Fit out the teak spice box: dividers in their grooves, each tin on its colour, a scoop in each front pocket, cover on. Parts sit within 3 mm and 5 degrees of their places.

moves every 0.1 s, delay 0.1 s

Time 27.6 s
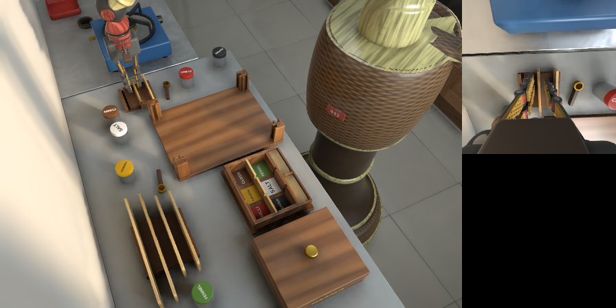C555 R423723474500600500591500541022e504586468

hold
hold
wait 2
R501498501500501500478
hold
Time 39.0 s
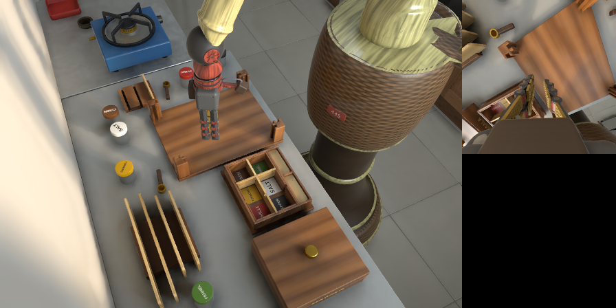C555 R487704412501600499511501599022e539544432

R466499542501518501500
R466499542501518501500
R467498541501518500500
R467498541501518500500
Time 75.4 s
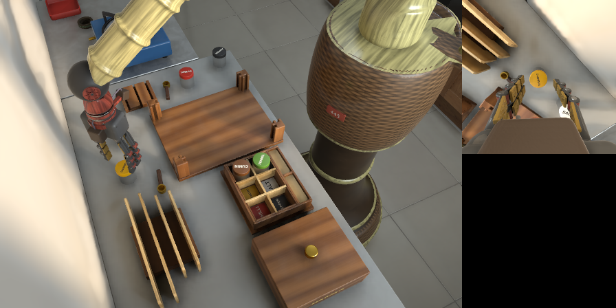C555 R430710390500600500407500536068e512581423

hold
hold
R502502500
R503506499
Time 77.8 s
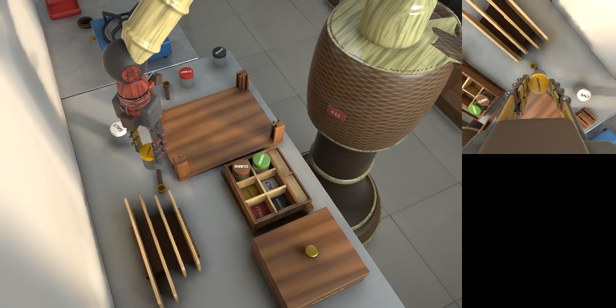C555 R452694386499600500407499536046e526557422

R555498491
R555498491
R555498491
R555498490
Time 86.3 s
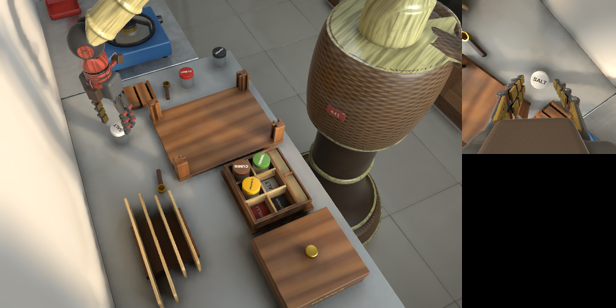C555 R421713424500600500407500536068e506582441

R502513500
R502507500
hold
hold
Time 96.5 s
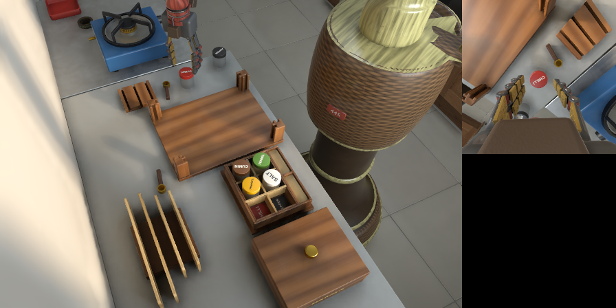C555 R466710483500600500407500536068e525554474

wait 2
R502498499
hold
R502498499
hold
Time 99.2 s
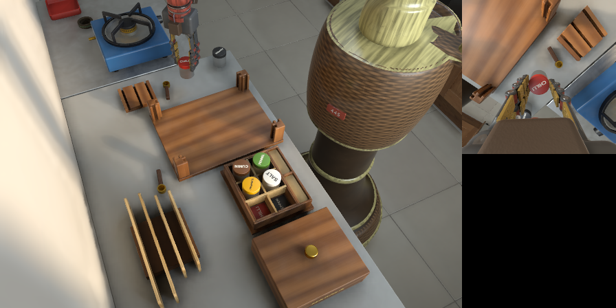C555 R467703480500600500407500536046e528550472

R520481457
R522493453
R524499452
R523498452
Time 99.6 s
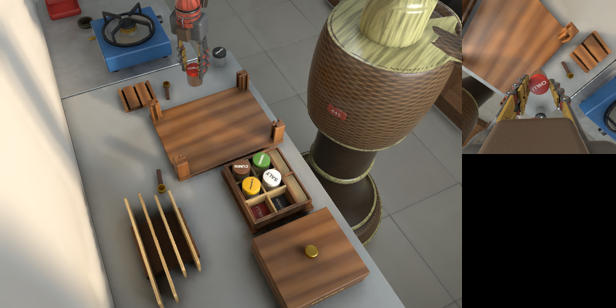C555 R476697461500600501407500536046e536542462

R524498452
R524498452
R525499451
R524499451
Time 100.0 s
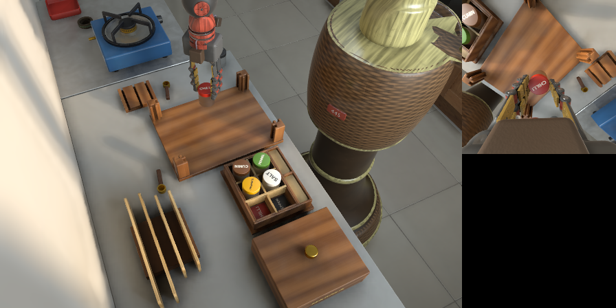C555 R486697440500600501407500536046e541539450

R524499451
R523498451
R523498451
R524499451
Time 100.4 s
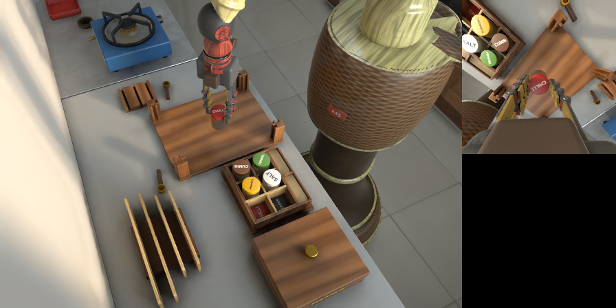C555 R496697418500600501407499536046e546537438

R525499451
R524499451
R524499452
R524499452
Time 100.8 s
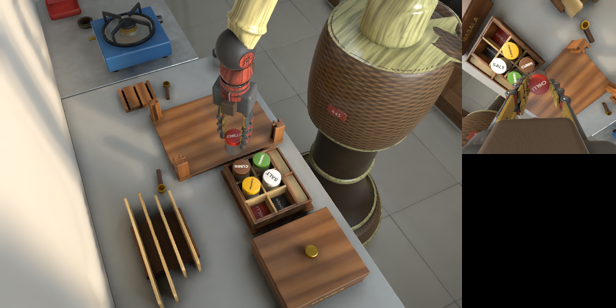C555 R506697397500600501407499536046e551537427

R523499451498500500500
R523499451
R523500452
R521502455
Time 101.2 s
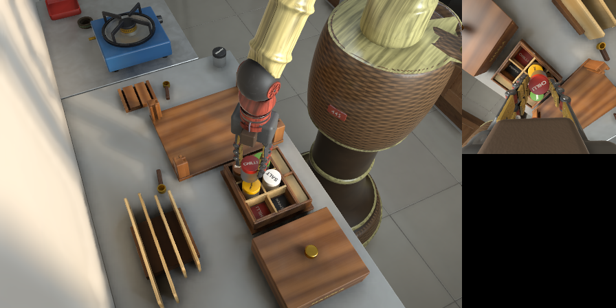C555 R516697375500600501407499536046e557539415

R516507464
R512513475
R506515488
R501512498
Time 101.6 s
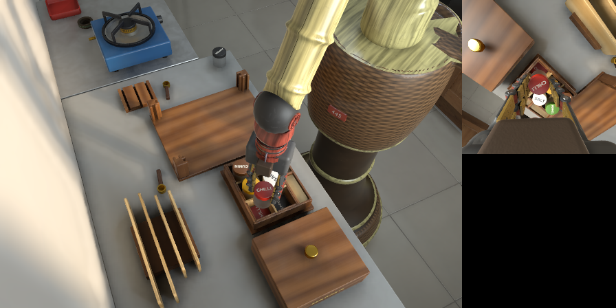C555 R522701361500600501407500536046e560543405

R499506502
hold
hold
hold
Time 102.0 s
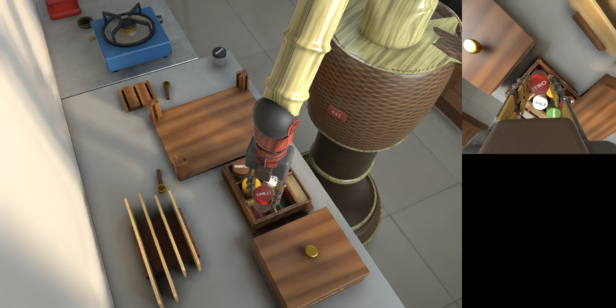C555 R522704361500600500407500536046e559545404

hold
hold
R499498502
hold
hold
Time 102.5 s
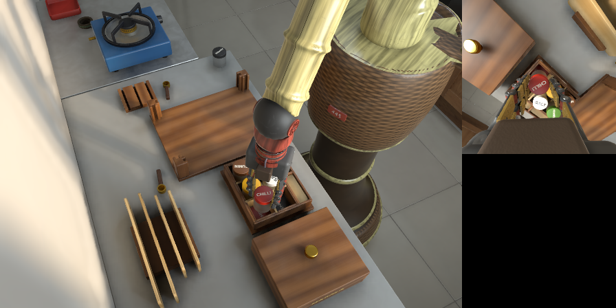C555 R522704361500600500407500536046e559546404

hold
R499504501
R499510501
R499515502
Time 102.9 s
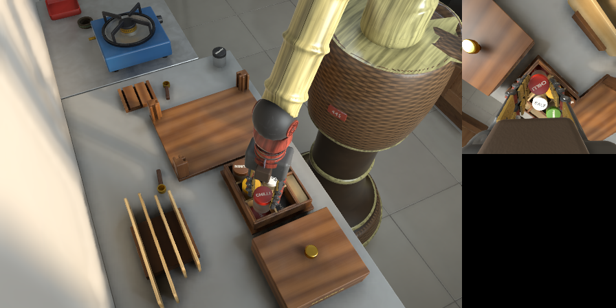C555 R522706361500600500407500536046e558546403

R500515501
R500514502
R500512502
R501508502
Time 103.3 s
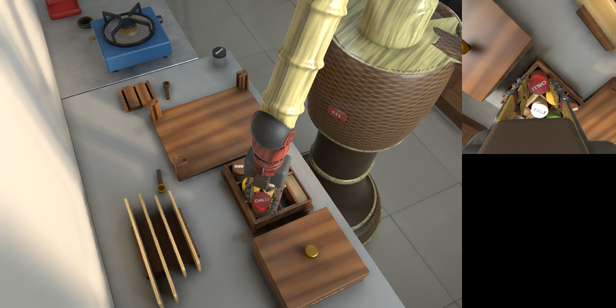C555 R522713361500600500407500536046e556551401

R500504501
R500502501
R500501501500500500510
R500500501500500500509
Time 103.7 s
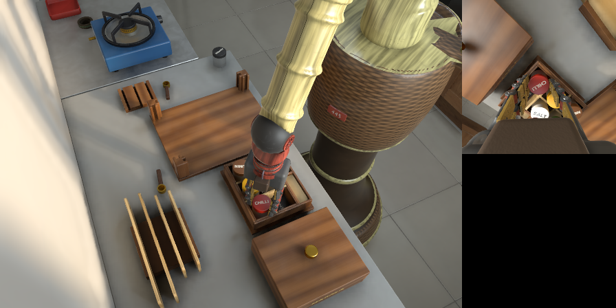C555 R522716361500600500407500536046e555554399

hold
hold
hold
hold
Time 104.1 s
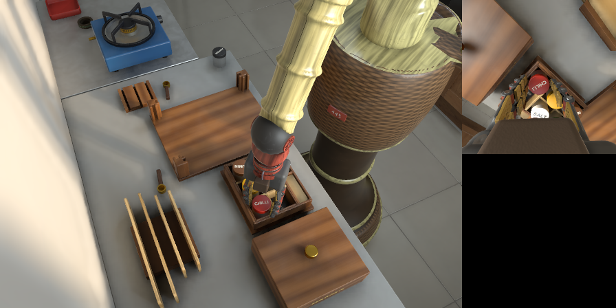C555 R522716361500600500407500536055e554554399

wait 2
R500489502
R500479504
R496473517
R494474534500500500513
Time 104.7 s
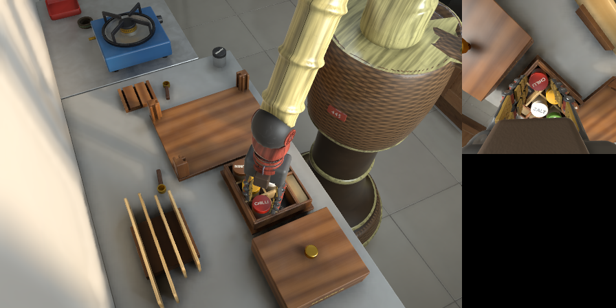C555 R521711362500600500407500536055e556551401

R491481547
R489490553
R489496555
R489498555
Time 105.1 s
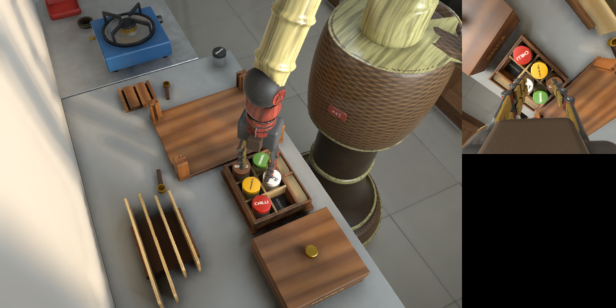C555 R517704382500600499407500536059e555542414

R489498555
R489498555
R490499556
R490500556
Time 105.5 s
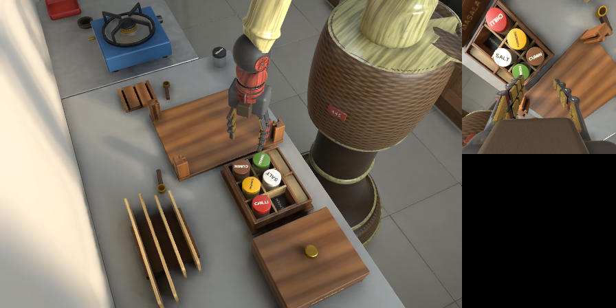C555 R513704406500600499407500536068e551539427

R490500556
R489499555
R489499555
R489499555
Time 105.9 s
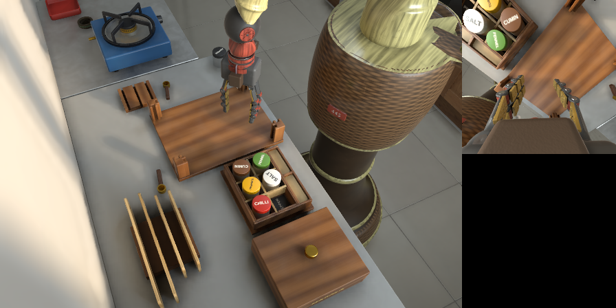C555 R508704430500600499407501536068e548538441

R490499555
R490498555
R490499555
R489499555
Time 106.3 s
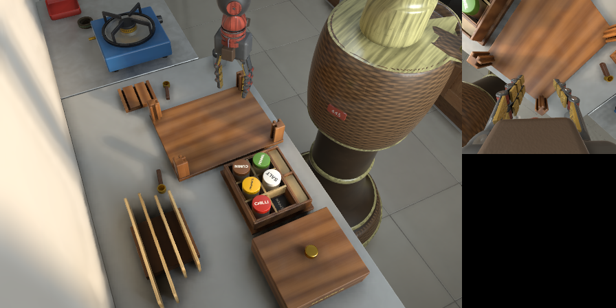C555 R503704454500600498407501536068e545538456

R489499555
R490498555502500500500
R490499555
R489499555
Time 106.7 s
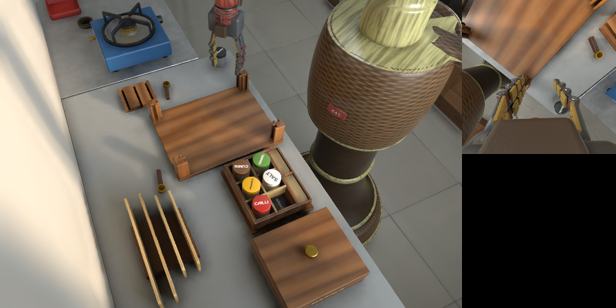C555 R498704478500600499407501536068e543539470

R490501554
R490502553
R492505546
R493508536
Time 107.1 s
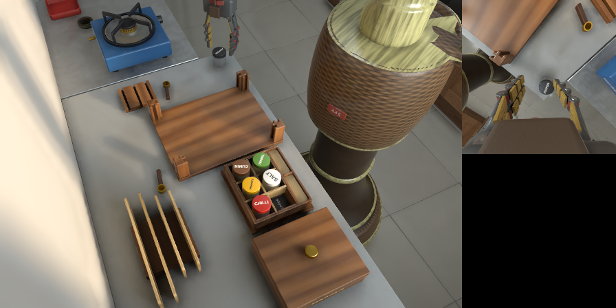C555 R494705499500600499407501536068e541543483

R496511520
R499511506
R501507500
hold
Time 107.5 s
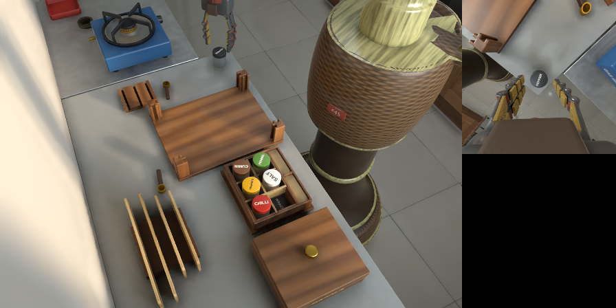C555 R492710509501600499407501536068e538548490

hold
hold
hold
hold
R502498499
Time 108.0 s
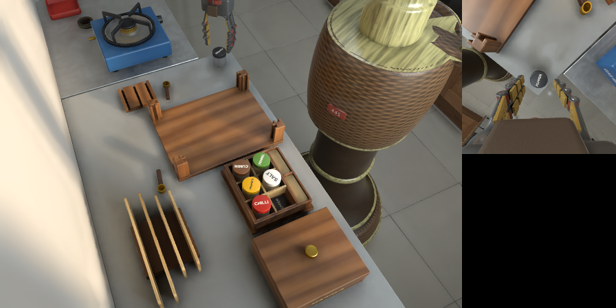C555 R492710509500600500407500536068e538548490

hold
hold
hold
R501503500
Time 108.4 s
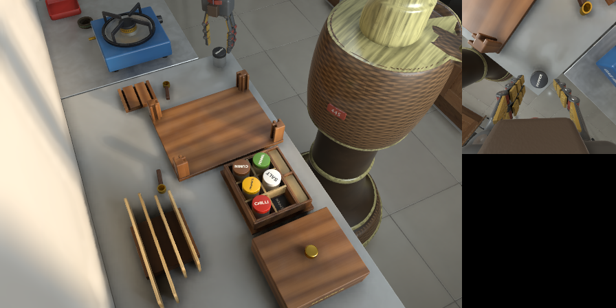C555 R493710508500600500407500536068e538548490

R501508500
R502513500
R502516500500500500470
R502514500
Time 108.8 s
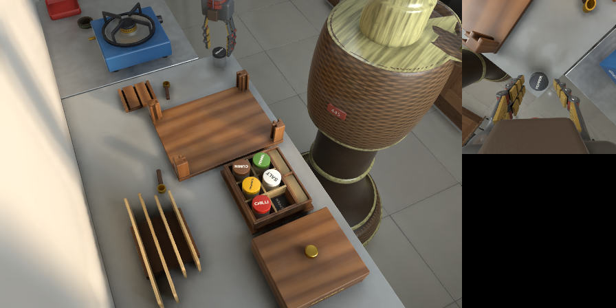C555 R493715508500600500407501536068e536551490

R501508500
hold
hold
hold
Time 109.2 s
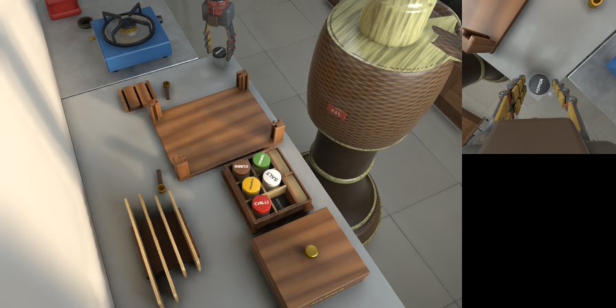C555 R493719508500600500407500536059e534554491

hold
R501499500
hold
hold
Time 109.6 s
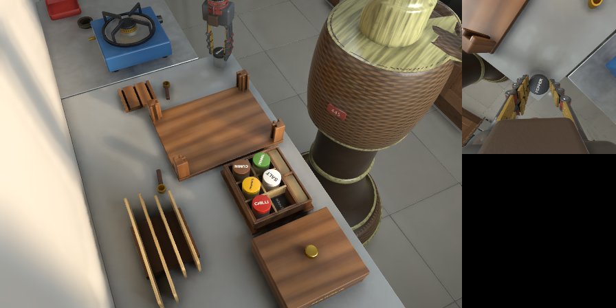C555 R493718508500600500407500536046e534554491

R501490500
R501479499
R503465494
R507456487
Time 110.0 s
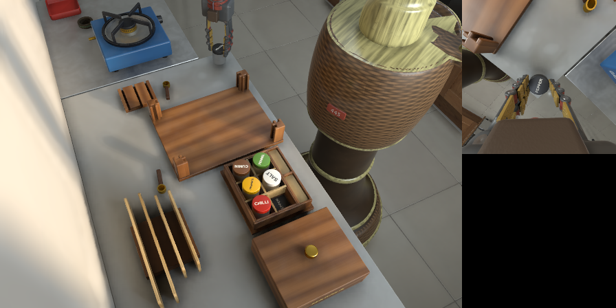C555 R493713508500600500407500536046e536551490

R509456476
R512463464
R514474455
R516483451
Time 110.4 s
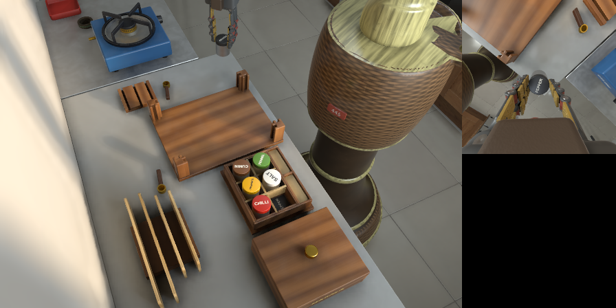C555 R497696496500600501407499536046e546537481

R517491449
R517496448
R518499448
R518499448
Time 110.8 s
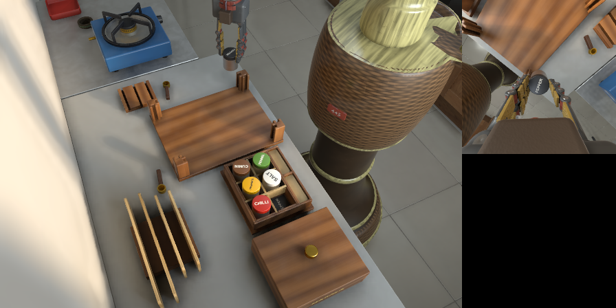C555 R503693473500600501407500536046e552531468

R518499447
R518499447
R518499447
R517499447
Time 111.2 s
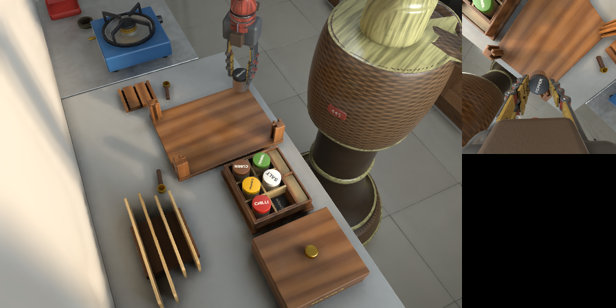C555 R510693451500600501407499536046e556529456

R518499447
R518499448
R518499448
R518499447498500500500
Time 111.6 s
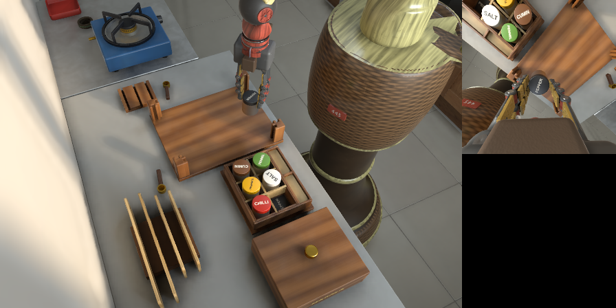C555 R516693430500600502407499536046e559529444

R518499447
R518499448
R517499448
R517499447
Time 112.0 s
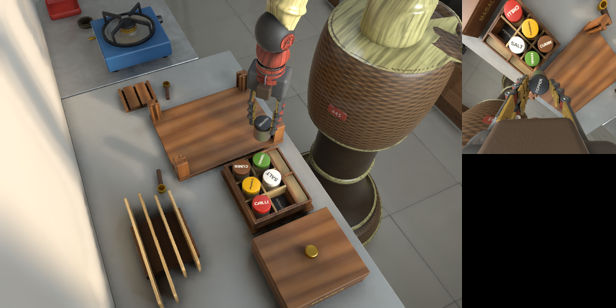C555 R524693405499600501407499536046e563529432

R517500447
R517502448
R516505449
R515509452
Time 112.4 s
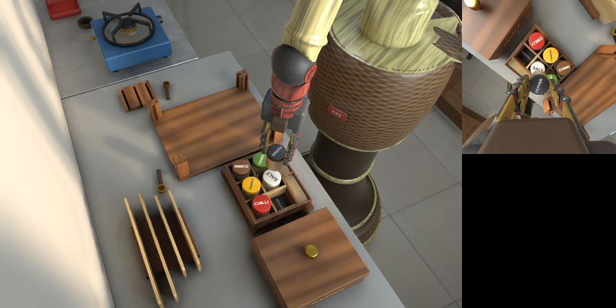C555 R531693382499600501407499536046e567532420

R512515463
R508520476
R504519489
R501514498
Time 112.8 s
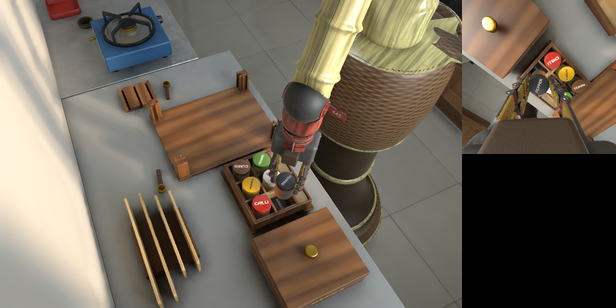C555 R536701367500600501407499536046e567538408

R500507502
hold
hold
hold
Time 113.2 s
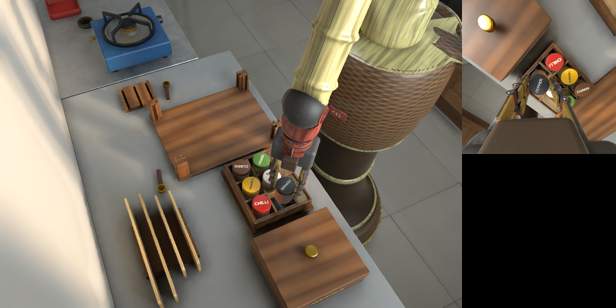C555 R536704367500600500407500536046e566541406

hold
hold
R499499502
hold
R499498502
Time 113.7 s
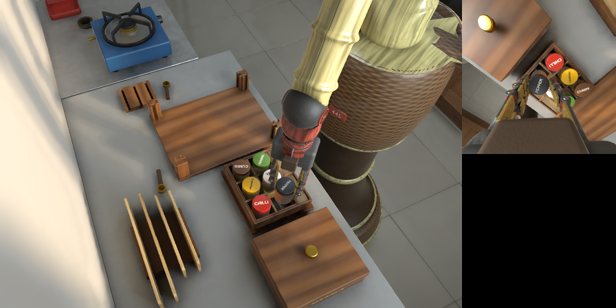C555 R536704367500600500407500536046e566541406

hold
hold
R500504501
R500510501
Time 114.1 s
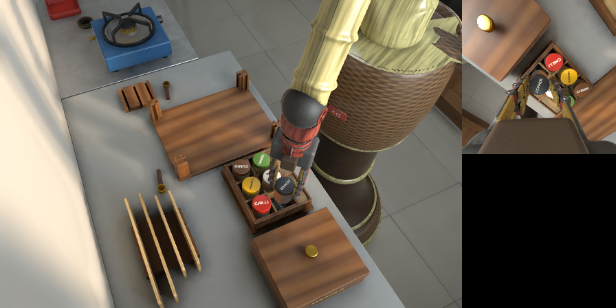C555 R535704367500600500407500536046e565541406

R500514502
R499515501
R500514502
R500511502
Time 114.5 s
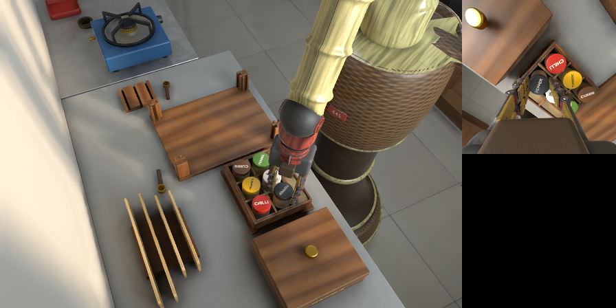C555 R535711367500600500407500536046e563546403

R501508502
R501504501
R500502501
R500501501500500500510
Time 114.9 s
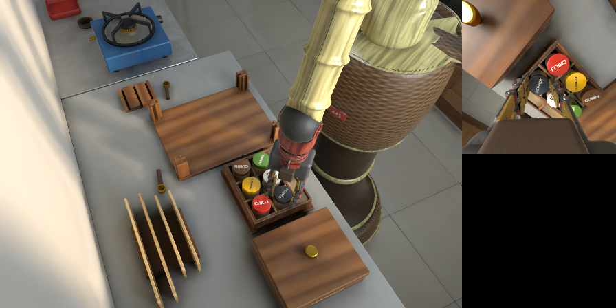C555 R535715367500600500407500536046e562549401

R500500502500500500509
R500499501
hold
hold
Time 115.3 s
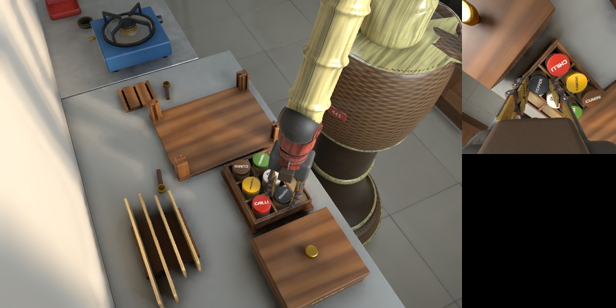C555 R536716367500600500407500536047e561550400

hold
hold
hold
R500489502
R498480504
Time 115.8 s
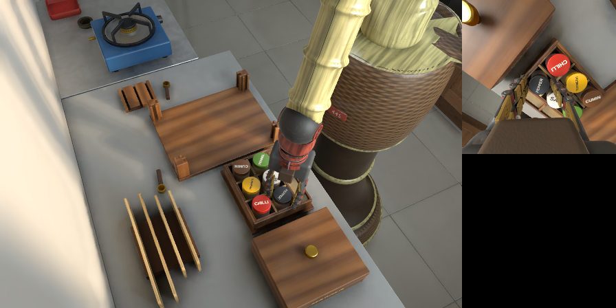C555 R536716367500600500407500536055e561550400

R488477516500498500500
R477481530500496499467
R468488539500495499500
R465495543500494500500
